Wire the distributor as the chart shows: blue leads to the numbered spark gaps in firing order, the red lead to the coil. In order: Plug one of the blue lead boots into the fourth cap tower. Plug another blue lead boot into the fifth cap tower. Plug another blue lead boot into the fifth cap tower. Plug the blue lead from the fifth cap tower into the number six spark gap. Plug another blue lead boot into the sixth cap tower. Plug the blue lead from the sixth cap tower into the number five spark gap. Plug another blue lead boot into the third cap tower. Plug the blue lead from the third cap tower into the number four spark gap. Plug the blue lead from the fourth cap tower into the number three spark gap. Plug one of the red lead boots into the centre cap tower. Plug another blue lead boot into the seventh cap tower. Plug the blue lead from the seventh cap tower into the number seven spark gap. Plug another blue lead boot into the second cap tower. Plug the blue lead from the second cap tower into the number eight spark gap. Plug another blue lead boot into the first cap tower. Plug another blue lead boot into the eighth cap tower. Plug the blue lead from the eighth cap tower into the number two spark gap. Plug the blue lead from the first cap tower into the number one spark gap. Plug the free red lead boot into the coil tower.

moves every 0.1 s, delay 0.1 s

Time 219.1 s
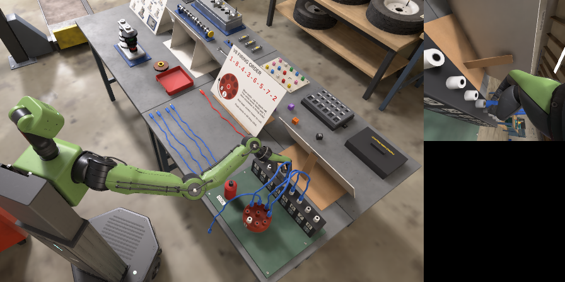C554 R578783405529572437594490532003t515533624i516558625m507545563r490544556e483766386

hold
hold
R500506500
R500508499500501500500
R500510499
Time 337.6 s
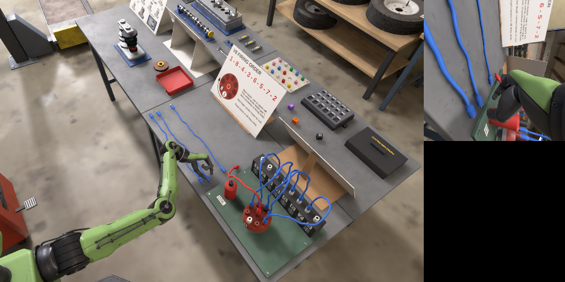C554 R496811425546565439580500560002t516534622i517559623m506544573r490540565e452777366

R500512501503503502500t499493502i498507502m500500501r500500501
R500510501t501506499i501494499m500500499r500500499
R501507501502501501500t499490503i498510503m500500501r500500501
R502505502502501501500
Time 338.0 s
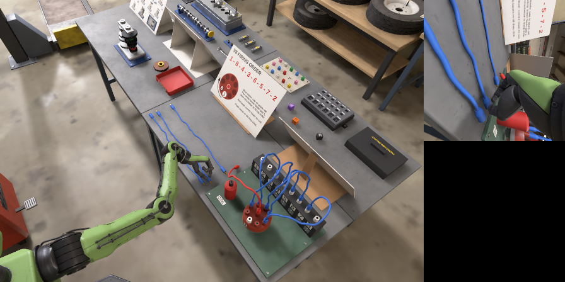C554 R496816426542568440582500557001t516535622i516558623m507544574r490540565e451778366

R503504503502501501500t499491502i498509502
R503504502502501501500t500495502i499503501
R503504502501501501500t501497501
R502504502501501501500t501502500
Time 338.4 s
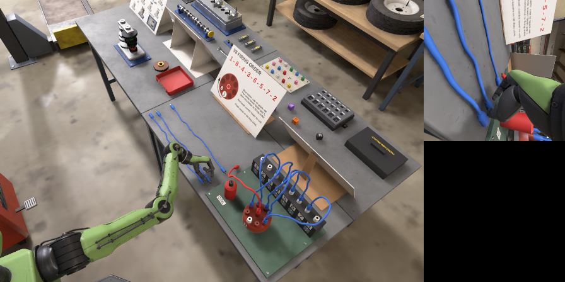C554 R497817426540571441583500556013t513526625i515565625m507544574r490540566e450778368

R501503501t502504500i500499500
R500501500t501503500
hold
hold
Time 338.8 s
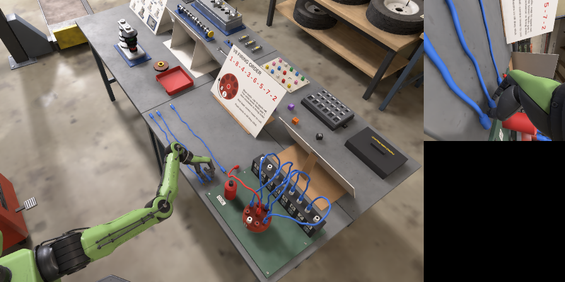C554 R498819427539571442583500556011t515528625i515564626m507544574r490540566e449778368

Rt500506499i500495500
Ri501495500
Rt500506500i501494500
Rt501506498i501492497
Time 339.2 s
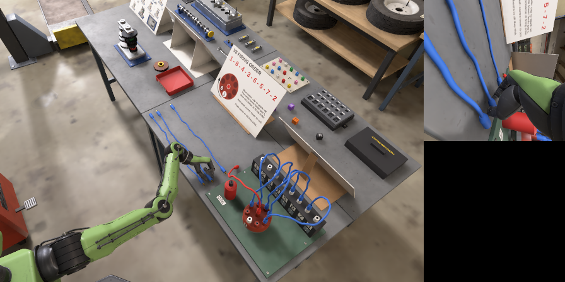C554 R498819427539571442583500556006t515532624i515562626m507544574r490540566e449778368

Rt503522491i504477490m500500498r500500498
Rt505536482i507465481m500500497r500500497
Rt504533485i506470485m500500497
Rt502524491i504477490m500500497r500500497
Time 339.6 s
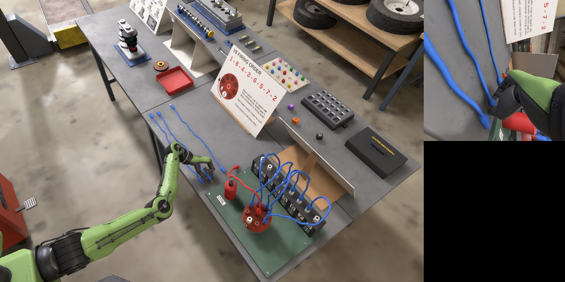C554 R498819427539571442583500556003t515534624i516559625m507544572r490540563e449778368

Rt502518494i503482493m500500497r500500497
Rt503520492i503480491m500500497
Rt504524490i502475489m500500497r500500497
Rt503518494i502482493m500500497
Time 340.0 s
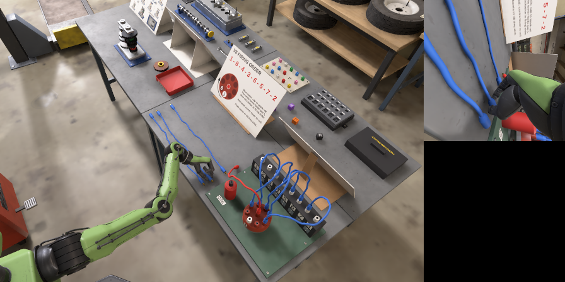C554 R498818427539571442583500556003t514534624i518559625m507544568r490540560e450778368

Rt504522491i502478490m500500497r500501497
Rt505526489i503473487m500500497
Rt504518494i503481493m500500497r500501498
Ri503482493m500501498r500501499
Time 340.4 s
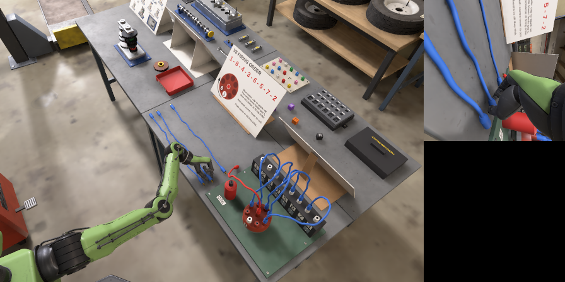C554 R498819427539571442583500556003t515534624i516559625m507544564r490541557e449778368

hold
Rr499502499
hold
Rt502510497i502490497r500501500
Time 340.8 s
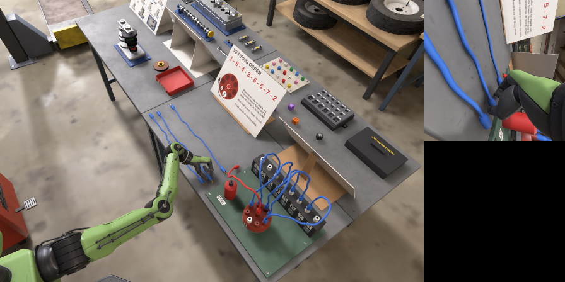C554 R498819427539571442583500556004t515533624i516560625m507545563r490542556e449778368

Rt500501500i500499500r501499501
Rt500499500i500501500
Rt500498500i500502500
Rt500497500i499503500
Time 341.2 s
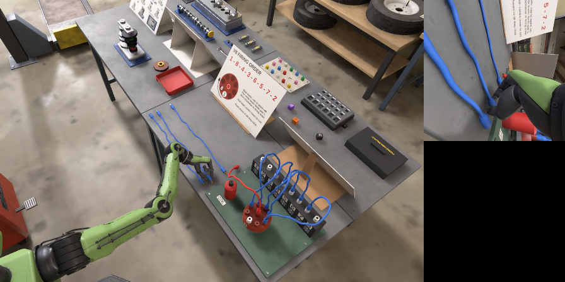C554 R498819427539571442583500556006t515532624i516561626m507545563r490542556e449778368

hold
hold
Rt500499500i500501500m500499504r500499503
Rr500499505
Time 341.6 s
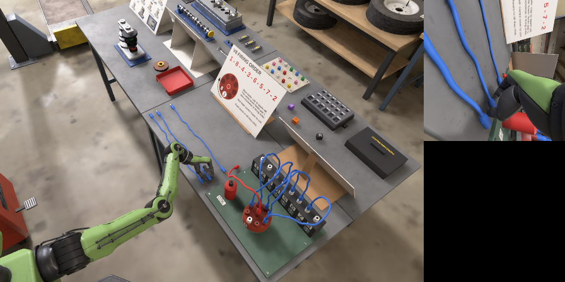C554 R498819427539571442583500556010t515529624i515564626m507545563r490542556e449778368

Rm500499508r500499505
R500500500499499500500r500499506
R499500500498497499500m499500503
R498500500498496498500m499500502r500500503
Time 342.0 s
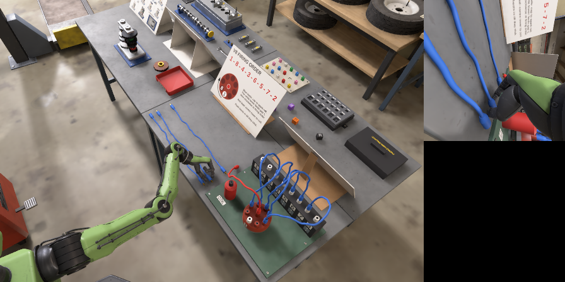C554 R498819427539571442583500556010t515529624i515565626m507543570r491541562e449778368

R498499499498495498500m500500502
R499499499498496498500r499500501
Rm500500502
Rr500500501
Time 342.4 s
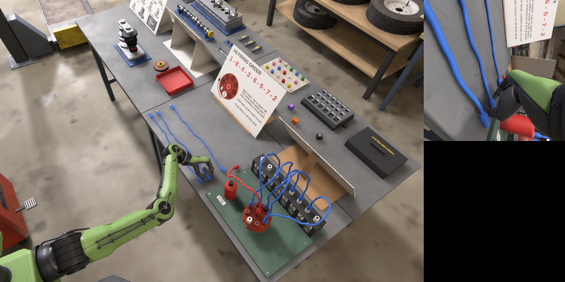C554 R497818427545568442579500561010t515529624i515565626m507543573r490541565e451779366

Rt500503500i500495500
Rt500505500i501493500
Ri501493500
Rt500502500i500497499
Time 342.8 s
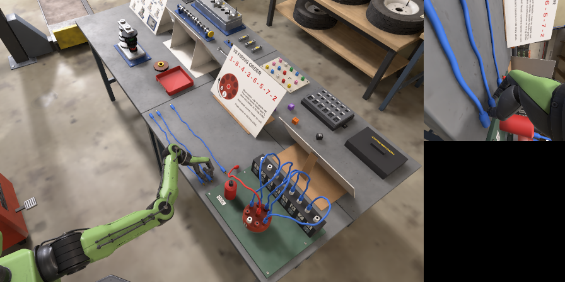C554 R497818427545568442579500561006t515531625i516561626m506543574r490541566e451779366

Rt501514496i502484494m500500499r500500499
Rt504529487i506470485m500500497r500500497
Rt506541478i509461476
Rm500500497r500500497
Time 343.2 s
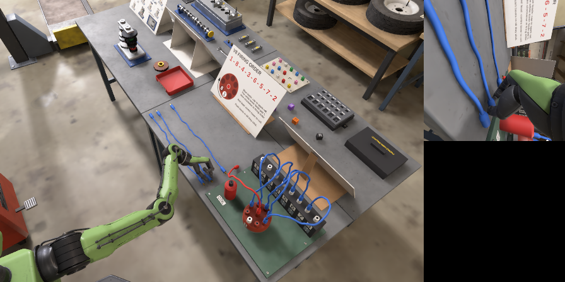C554 R497818427545568442579500561003t515533624i516558625m506543572r490541564e451779366

Ri509460476m500500497r500500497
Rm500500497r500500497
Ri509460475m500500497r500500497
Rt504531486i507466482
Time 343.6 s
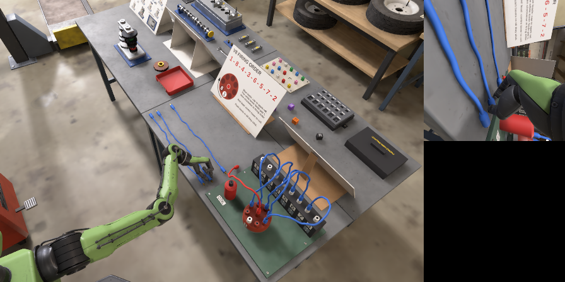C554 R497818426545568442579500561002t515535624i516559626m506544569r490541561e451779366

Rt501513496i502486495m500500501r500500501
Rt500499500i500501500
Rt501498500i500502500
Rt501498500i500503500
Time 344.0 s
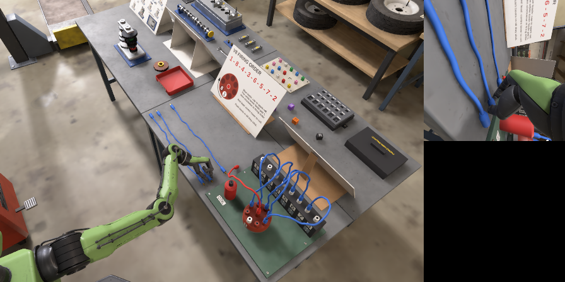C554 R497818427545568442579500561004t515533624i516560626m506544569r490541561e451779366

Rt500497500i499503500
Rt500496500i499505500m500500502r500500502
Rt500497500i499503500r500500503
R500500500t500499500m500500502r500500504
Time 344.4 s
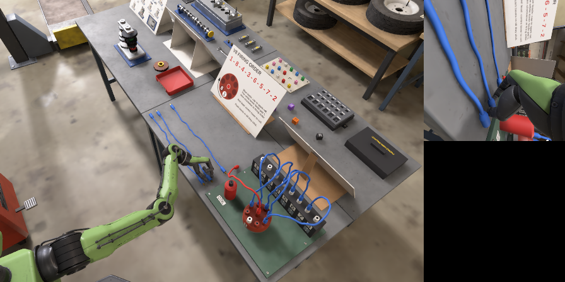C554 R497818427545568442579500561009t515529624i515564626m506544570r490541562e451779366

Rm500500502
Rt500501500m500500502
Rm500500502
R499501500t500503500i500495499m500500502r500500501
Rt500504500i501493499
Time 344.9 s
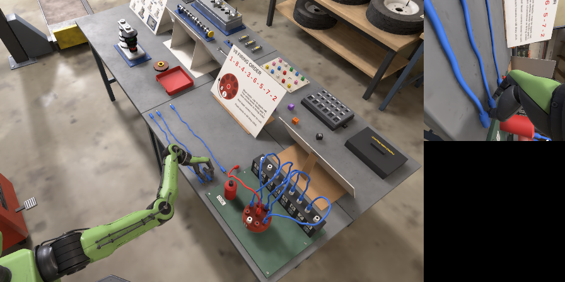C554 R497818427545568442579500561011t515529624i515565626m507543573r490541565e451779366

Rt500504500i501494500
Rt500504500i500496500
Rt501512496i502488496m500500499r500500499
Rt503527489i505474487m500500497r500500497
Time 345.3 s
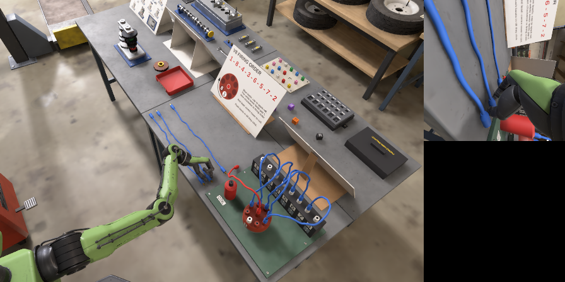C554 R497819427545568442579500561006t515531625i515561626m507544574r490541566e451779366

Rt504532485i506469483
Rt503524491i504478490m500500497r500500497
R500500500t502517494i502484494m500500497r500500497
Ri502484493m500500497r500500497
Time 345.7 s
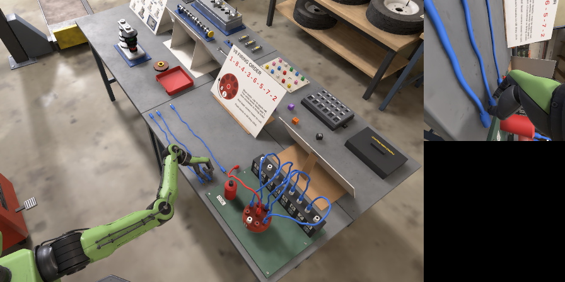C554 R497819427545568442579500561003t515533624i517559625m507544571r490541563e451779366

Rm500500497r500500497
R500498500m500500497r500500497
R500486500499501500500m500500497
R501471501498502500500m500500497r500501497
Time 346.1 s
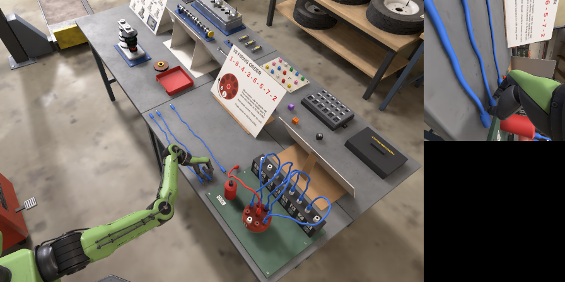C554 R497819427545568442579500561003t515533624i516559625m507544567r490541559e451779366

R506455501499504502500
R511445500500507504500m500501497e503473513
R515439499502508506500r499501499
R517440496503506506500t502519493i503481493r499502499
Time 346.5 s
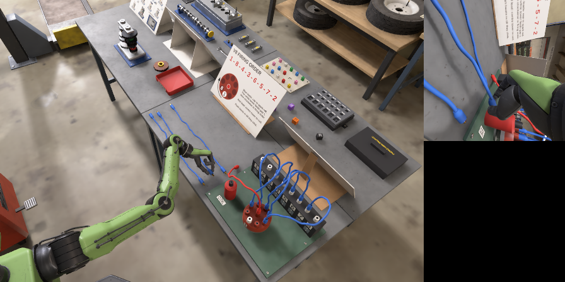C554 R500802427540568439582503557004t515533624i516559625m507544564r490542556e452770369

R519437494504503506500i503482493
R518439490504501506500t503521492i504479491
R519440486505500507500t503519493i504481492
R520442481506500508500t503523491i504477490
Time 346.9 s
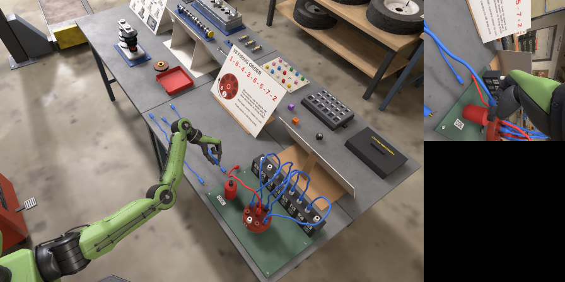C554 R507774424529575441585509552004t515533624i517559625m507545563r489544555e455754372

R522445474507500509500t503527488i503473487
R522450467507501510500t504531486i503470484
R524457458508502512500t505534483i505467481
R525464452509502513500t507537480i507464478
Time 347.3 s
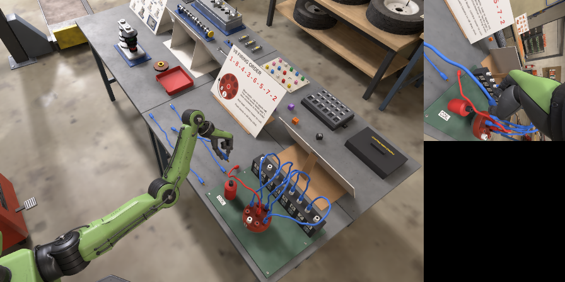C554 R515754415518583448584514552003t514534623i517559625m507545563r489544555e459745369

R526473447509502513500
R526481444510503513500
R527488443510504511500
R528492441512504509500
